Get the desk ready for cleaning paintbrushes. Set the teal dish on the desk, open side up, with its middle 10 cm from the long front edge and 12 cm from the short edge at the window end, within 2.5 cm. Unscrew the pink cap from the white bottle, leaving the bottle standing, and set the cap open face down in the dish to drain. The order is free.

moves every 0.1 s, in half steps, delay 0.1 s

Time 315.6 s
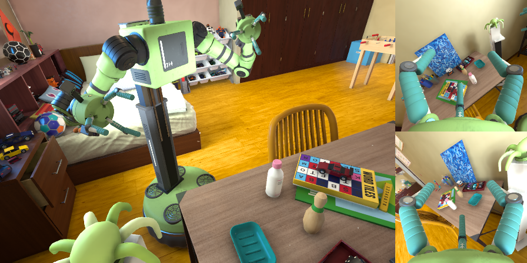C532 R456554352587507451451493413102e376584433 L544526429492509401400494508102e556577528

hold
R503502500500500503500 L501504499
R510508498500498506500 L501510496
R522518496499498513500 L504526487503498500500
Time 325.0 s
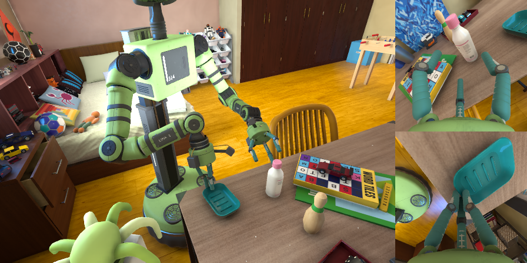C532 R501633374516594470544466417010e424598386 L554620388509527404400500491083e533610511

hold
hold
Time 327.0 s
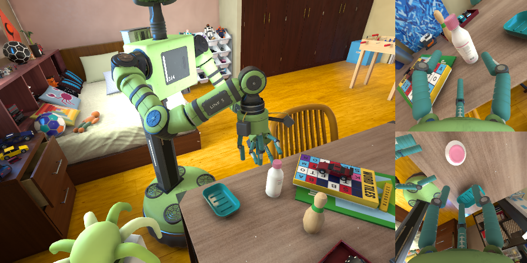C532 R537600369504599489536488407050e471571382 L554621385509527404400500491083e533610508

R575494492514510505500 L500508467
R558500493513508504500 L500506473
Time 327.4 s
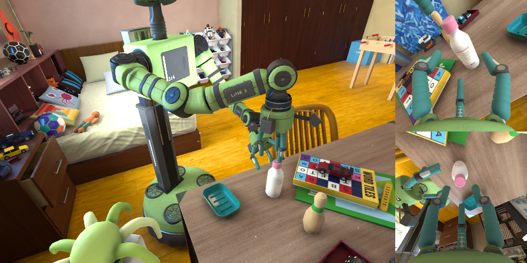C532 R550597368501600498531497405050e485558390 L555622380509527404400500491083e533608503

hold
R504502498500500500500 L500500497
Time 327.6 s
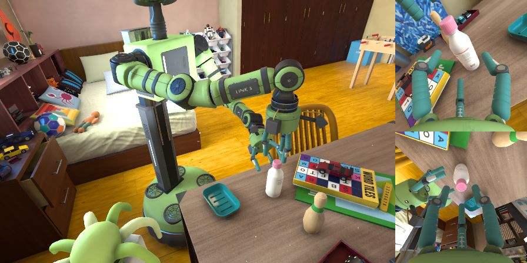C532 R552597367500600499530499404050e488554393 L554622379509527404400500491083e533608501

hold
hold
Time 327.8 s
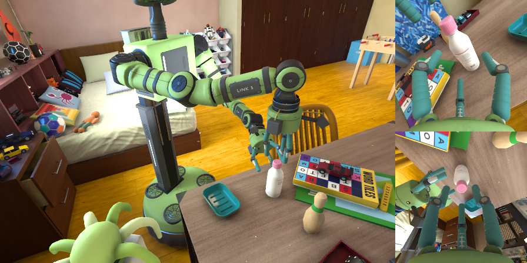C532 R552597367500600500529500404050e489553394 L554623378509527404400500491083e533608501

hold
L501502493
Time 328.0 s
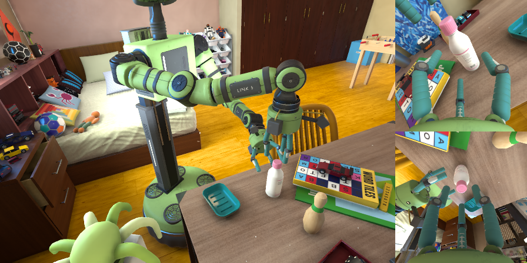C532 R552597367500600500530500404050e489553394 L554623378509527404400500491083e533608501

L502506483
L504512463
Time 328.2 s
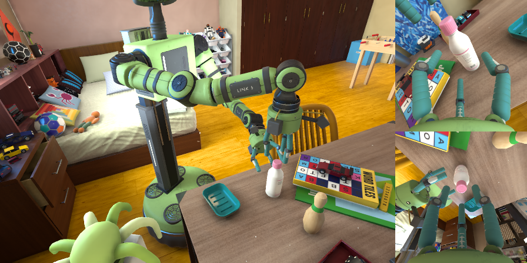C532 R552597367500600499530499404050e489553394 L554623378509527404400500491083e533608501

R501502499 L504516447
R501508499500502500500 L505518440
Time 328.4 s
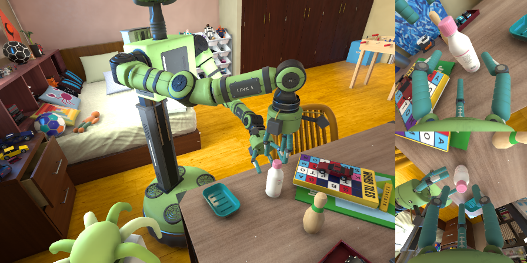C532 R552597367500600499530499404050e489553394 L555623376509527404400500491083e533607499

R501516499500504500500 L506518443
R500526497 L503514457
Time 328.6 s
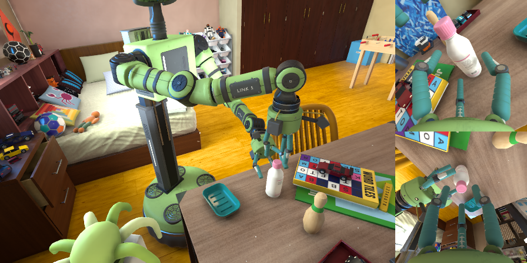C532 R553598367500600499529499404050e489553394 L555625371509527404400500491083e534604494

R500534497500504500500 L501508472501500499486
R499536499500504500500 L501508484
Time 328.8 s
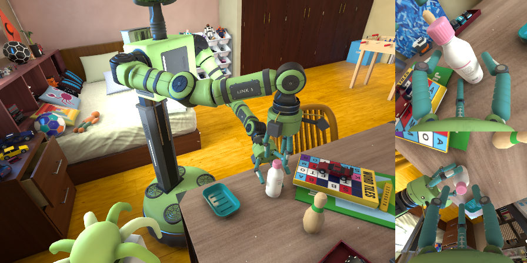C532 R553599367500600499528499404050e489554394 L555626367509527404400500491083e534601489

R500534500500504500500 L501510493
R500526500500504500500 L501510499
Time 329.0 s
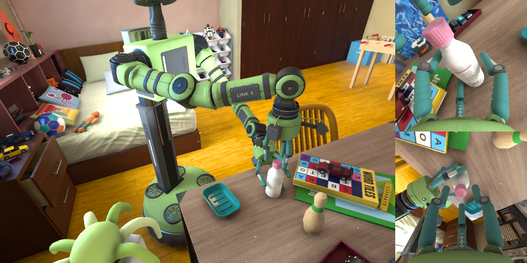C532 R553602367500600499527499404050e489555395 L555627365509527404400500491070e535599487

R500516500500502500460 L501508501500498500486
R501508501500498500460
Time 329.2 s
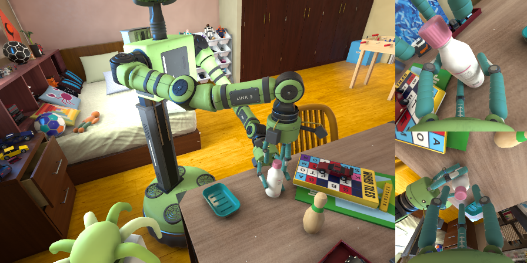C532 R552605367500600499526499403050e489556395 L555627365509527404400501491069e535599487

R500504500500492500461
R500502500500488500500 L499504499501500501500
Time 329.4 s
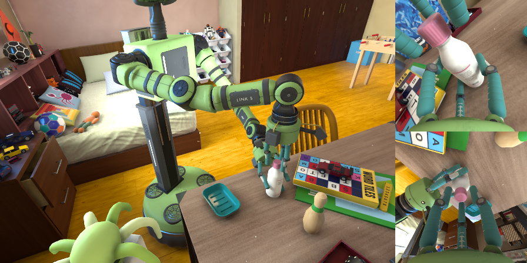C532 R553606367500600499526499403031e489557395 L555627365509527404400500490062e535599487

R500502500500482500500
R500502500500466500500 L500504500501502501491
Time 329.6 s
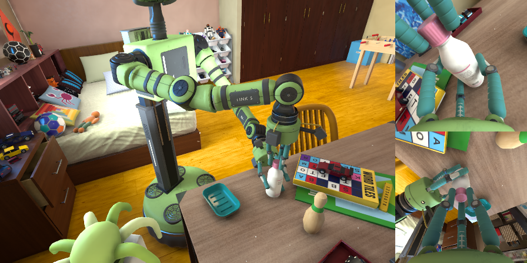C532 R553606367500600499529499404025e489557395 L555628365510527404400500490062e534599487

R500502500500446500500
R501500499500414500500
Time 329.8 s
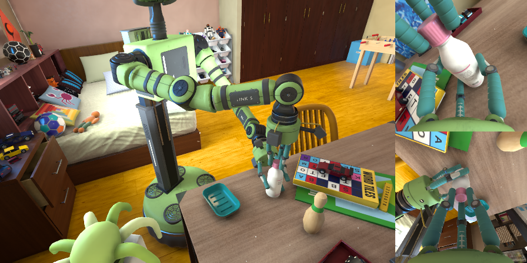C532 R553606367500600499535499406025e489557395 L555628365509527404400500490062e534599486

R501500499501386501500 L500502500500500500500
R501500499501368501500
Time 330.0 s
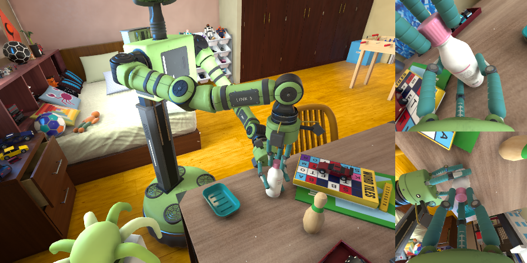C532 R553606367500600499552499415025e489557394 L555628365509527404400500491061e535599487

R500500500500360500500
R500500500500356500500
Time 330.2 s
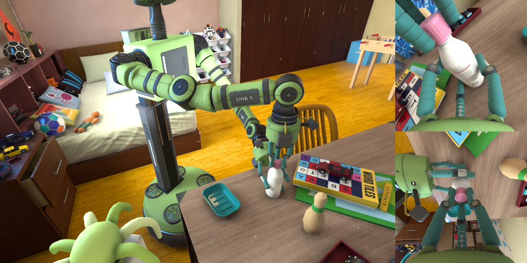C532 R553606367500600500578500438025e489556395 L555628365509528404400500491061e535599486

R500500500500356500500
R500500500501356501500
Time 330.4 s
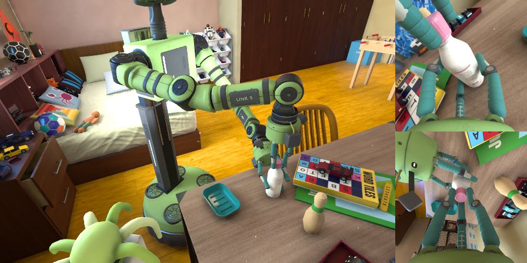C532 R553606367500600499596499472025e488556394 L555628365509528404400500491061e535599487

R500500500500356500500
R500500500500356500500e500490494
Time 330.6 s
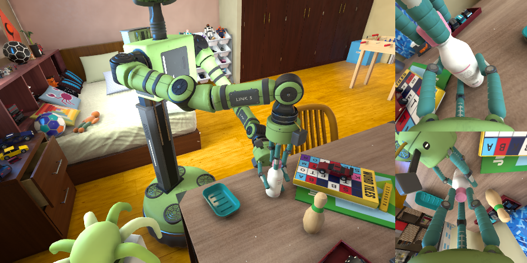C532 R553605367500600500599500511025e488556394 L555628365509527404400500491061e535599487

R500500500500354500500
R500500500500354500500
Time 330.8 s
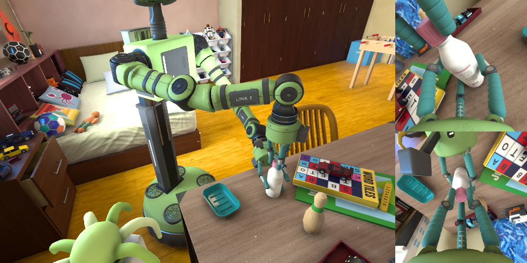C532 R553605367501600500587500549025e488556393 L555628365509527404400500491061e535599487

R501500499500354500500
R501500499500356500500
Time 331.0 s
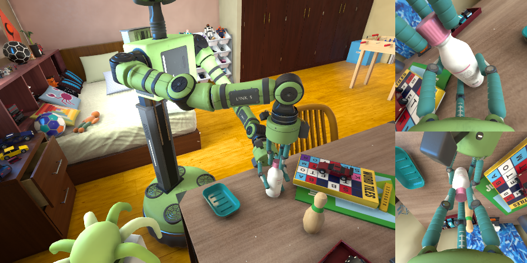C532 R553605367501600500561500579025e488555393 L555628365509527404400500491061e535598487

R500500500500356500500
R500500500499356501500
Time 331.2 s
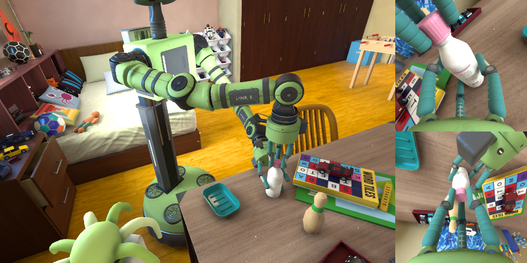C532 R553605367501600500526499597025e488554393 L555628365509528404400500491061e535598486

R500500500500356500500
R500500497500356500500
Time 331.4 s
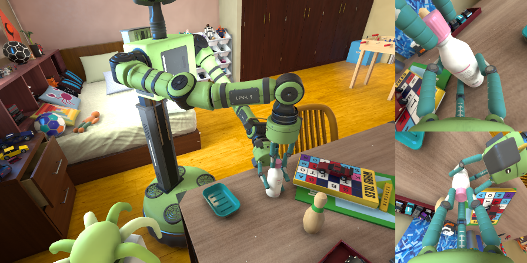C532 R553605367500600500487500599025e488554393 L555628365509527404400500491061e535598486

R500500497500356500500
R501500499500354500500
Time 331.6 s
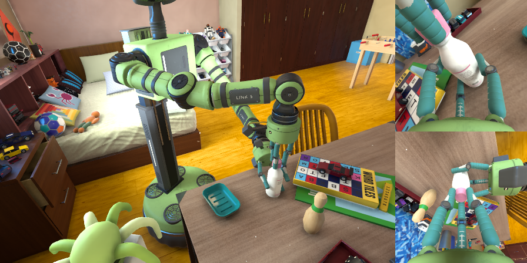C532 R553605367500600501450500586025e488554393 L555628365509527404400500491061e535598486

R501500499500354500500
R500500500500354500500
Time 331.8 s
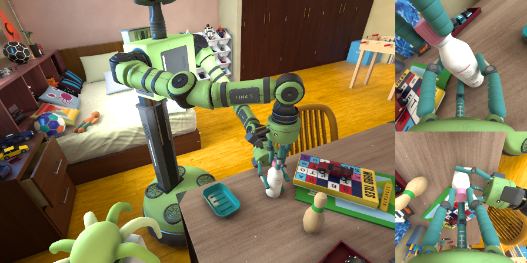C532 R553605367500600501420500560025e488553393 L555628365509528404400500491061e535598486

R500500500499356499500
R500500500499356499500
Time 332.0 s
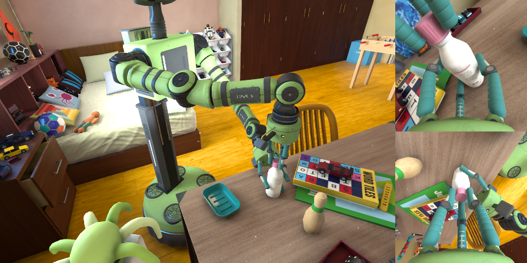C532 R553605367500600501403499524025e489553394 L555628365509528404400500491061e535598486

R500500497500360500500e494492495
R501500499500376500500
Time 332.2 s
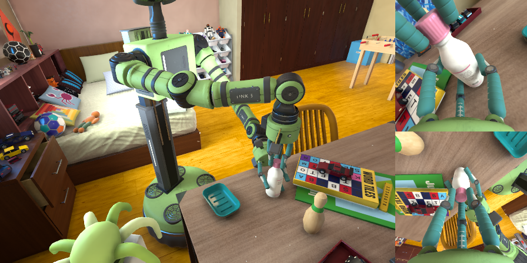C532 R552605367500600500401500485025e488553393 L555628365509528404400500491061e535598486

R501498499500398500500
R501494499500434500500
